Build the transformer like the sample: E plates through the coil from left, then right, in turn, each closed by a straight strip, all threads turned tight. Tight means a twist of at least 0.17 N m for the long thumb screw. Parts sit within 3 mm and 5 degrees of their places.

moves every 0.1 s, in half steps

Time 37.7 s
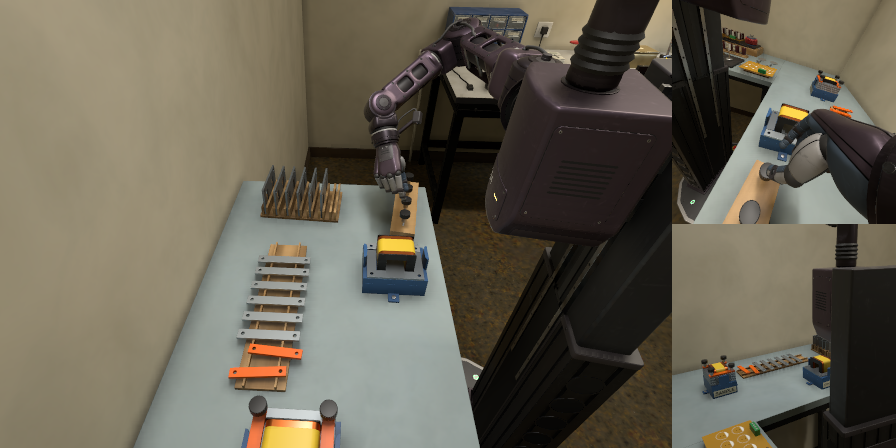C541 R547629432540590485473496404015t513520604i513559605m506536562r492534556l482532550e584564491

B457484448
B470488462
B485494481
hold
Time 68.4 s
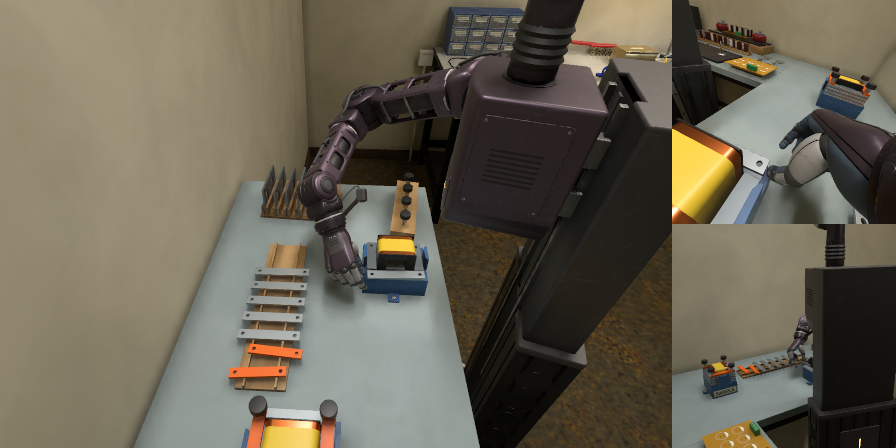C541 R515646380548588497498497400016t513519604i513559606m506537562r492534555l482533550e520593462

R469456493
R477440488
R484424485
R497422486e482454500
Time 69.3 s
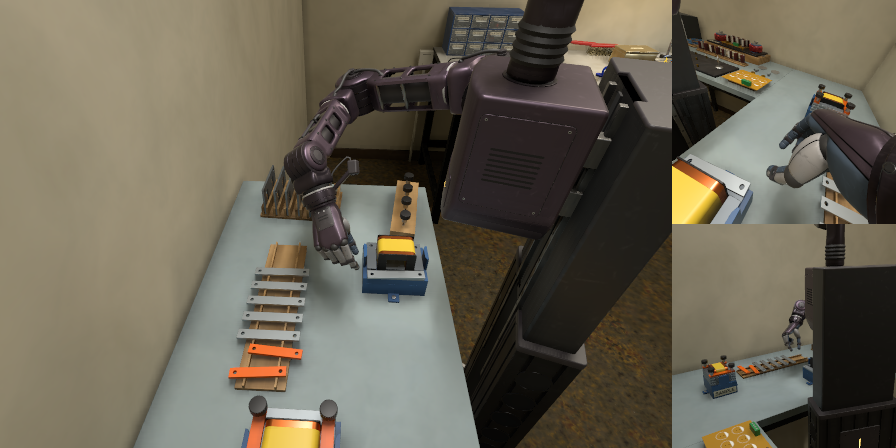C541 R511628377547588497498497400016t513519604i513559606m506537562r492534555l482533550e515583462

hold
R498502522501502512500t500495500i500506500
R497502551501502528500t500490500i500511500
R495504585502504544500
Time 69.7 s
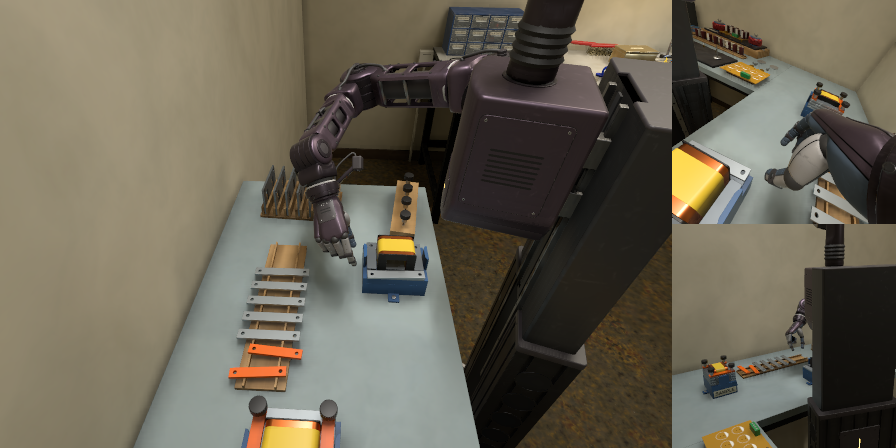C541 R510629383537593497497497400026t513513605i513567606m506537562r492534555l482533550e518581466

R494506603503504552500
R493506613504504558500e600468594
R493506611504504558500
R491508611506504560500
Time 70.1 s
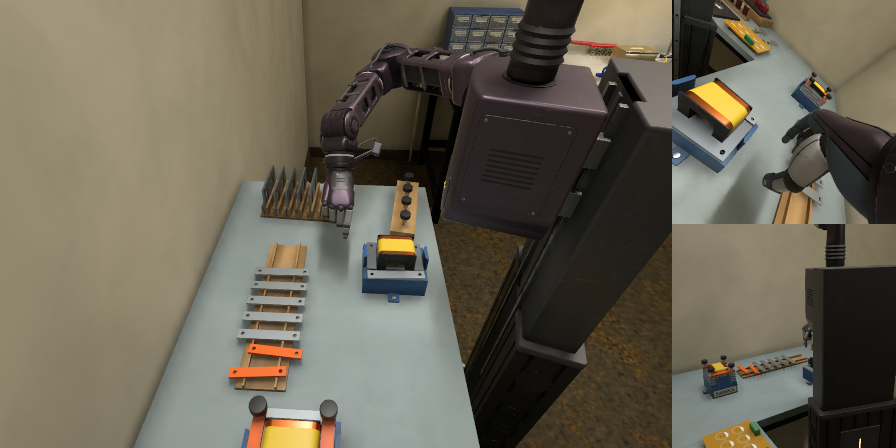C541 R507630403503600498495498400031t513509604i513570606m506537562r492534555l482533550e536576484

R493510611506504560500
R493512611506504560500
R491512613506504558500
R491512613506504558500
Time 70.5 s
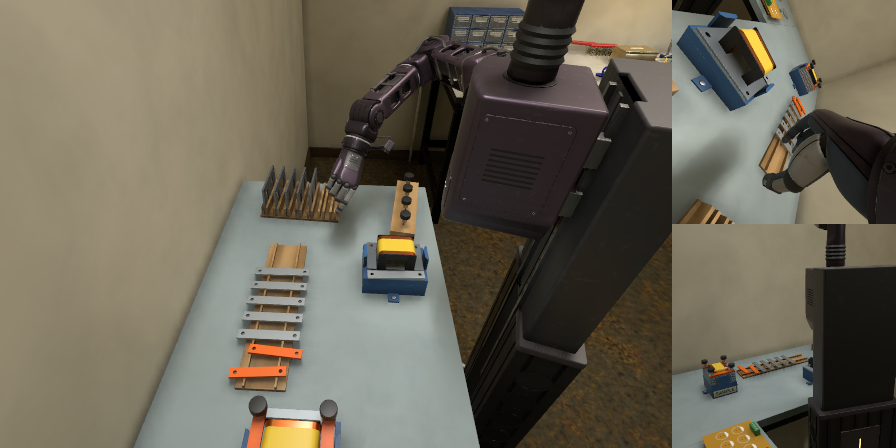C541 R504633429459591502492499400031t513509604i513570606m506537562r492534555l482533550e564574494

R491512607506504558500
R493512591507504550500
R493510571506502538500
R492508559505502532500
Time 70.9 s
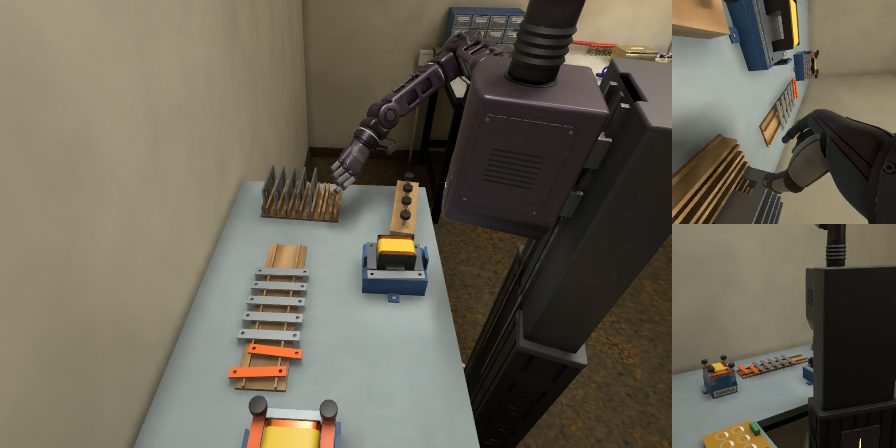C541 R502634445435576505491499400031t513509604i513570606m506537562r492534555l482533550e583572495

R490510555505502530500
R487516552505502528500
R487524550505500526500
R482536536504500520500
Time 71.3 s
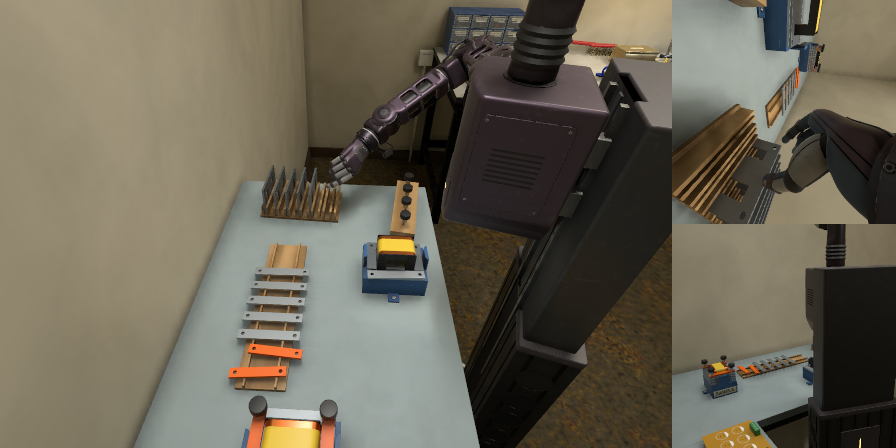C541 R499637457421561508490500401031t513509604i513570606m506537562r492534555l482533550e588574494

R476546519503500512500e497556488
R478538504
R490520499
hold
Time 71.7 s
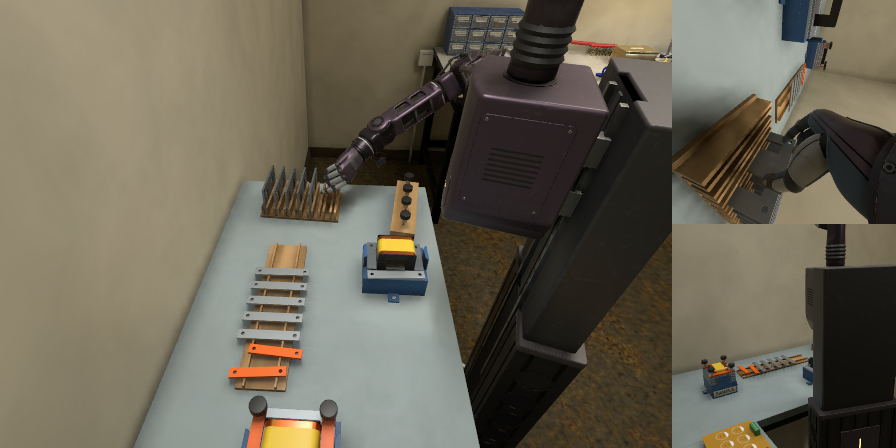C541 R496644459419558509490500401031t513509604i513570606m506537562r492534555l482533550e587582493

hold
hold
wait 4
R498498498
R496498498
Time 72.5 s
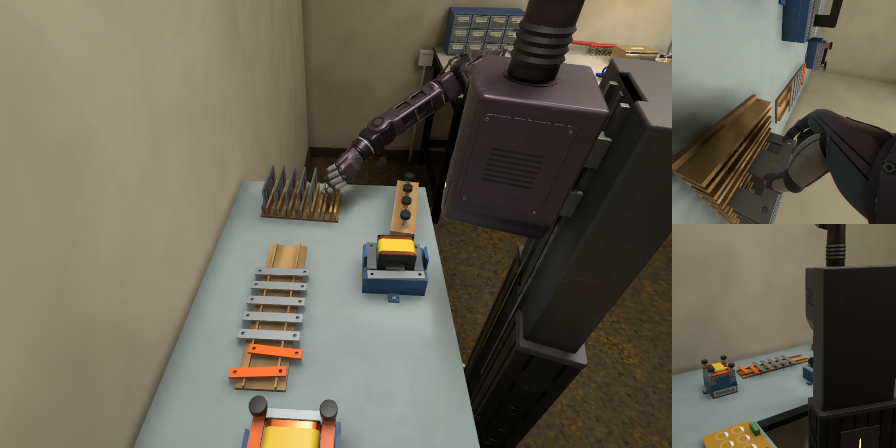C541 R496643459419558509489500401031t513509604i513570606m506537562r492534555l482533550e587582493

hold
R498500498
hold
hold
R482512498500500502500
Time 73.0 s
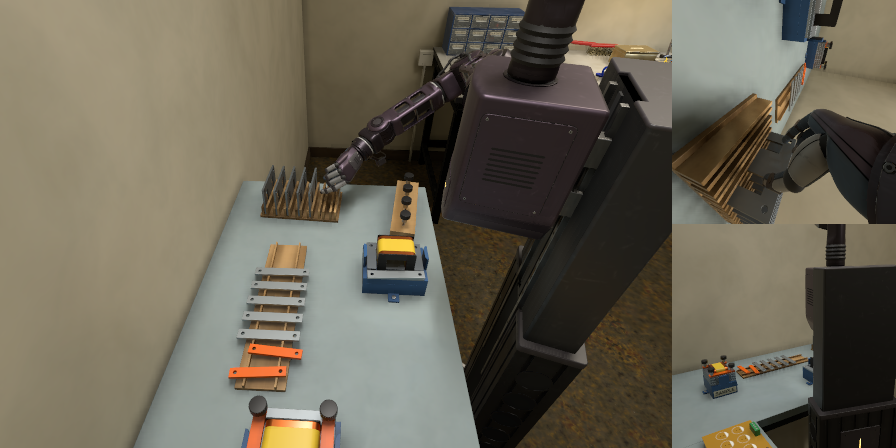C541 R496644459419558509489500401031t513509604i513570606m506537562r492534555l482533550e587582493

R468526499
R460532500e475550487
R464526502
R478516500
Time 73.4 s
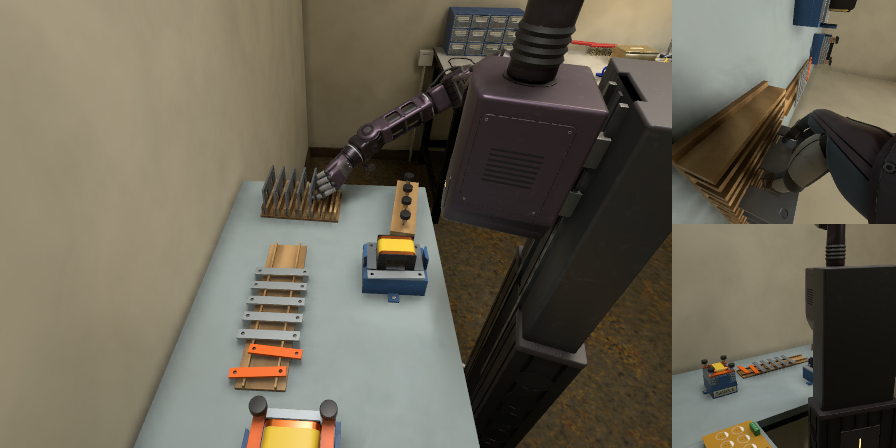C541 R489649459419557509490500401031t513509604i513570606m506537562r492534555l482533550e583590491

hold
hold
hold
hold
R500498500498500500500t500506500i500496500
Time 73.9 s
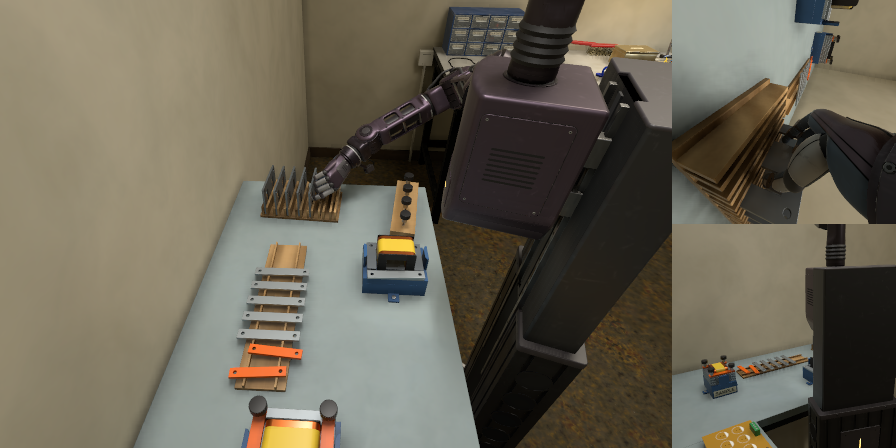C541 R488650460419557509490500401031t513509604i513570606m506537562r492534555l482533550e582591490

hold
Ri500495500
Rt500504500i500495500
Rt500504500i500494500
Ri500496499
Rt501509498i501491498m500500498r500500498l500500498
R502496498t501515497i502486497m500500497
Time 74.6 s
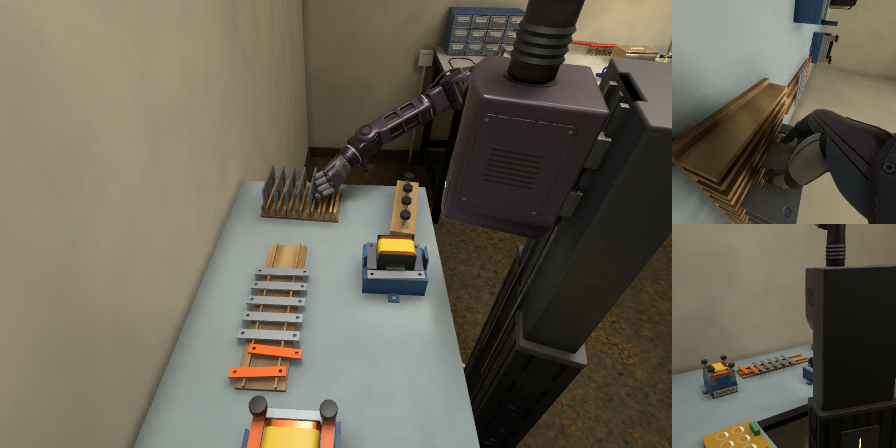C541 R488649460418557508490499401023t513515605i513564605m506537562r492534555l482533549e582591490

R502478498i502486497r500500497e508492503
R502456498t501516497i502484497m500500497l501500498
R500430498r500500498
R500412498m500500497r500500498l501500498
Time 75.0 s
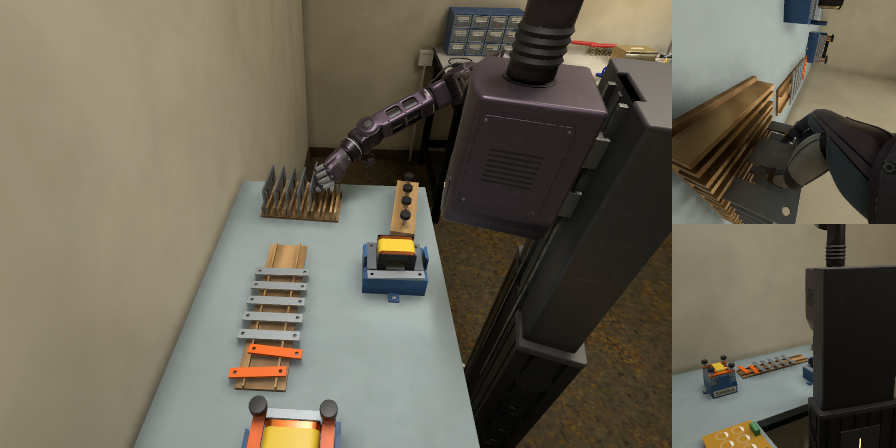C541 R488642460419557508489499401022t514516604i514563605m506537558r492534552l483533547e583587492

R500398496
R500396496m500500497r500500498l500500498
R500406498
R502428498m500500498r500501498l500500498
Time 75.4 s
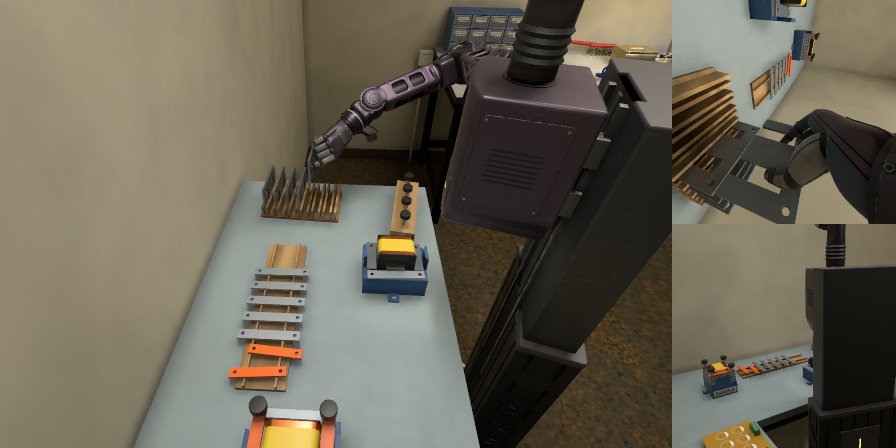C541 R488625460419557508489500401022t514516605i514563605m506537555r492534550l483533545e586576494

R502458496
R500484496
Rm500501499r499501499l500501499
hold
